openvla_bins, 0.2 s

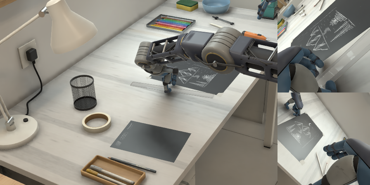R 455 -249 1550, 7 85 52, -84 -23 49, 81, tips 13 -10 103, 18 89 104, 3 90 105, -11 90 102. L 120 -13 1670, 20 86 47, -39 51 -77, 20, tips 13 -17 90, 14 -62 91, 5 -37 61, -8 -34 54. Camera 876, -7 -85 -52

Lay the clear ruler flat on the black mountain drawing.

128 128 128 128 128 128 255 128 128 128 128 128 128 128 128 128 128 128 128 128 134 131 128 128 128 75 128 128 128 128 127 128 128 128 128 128 127 128
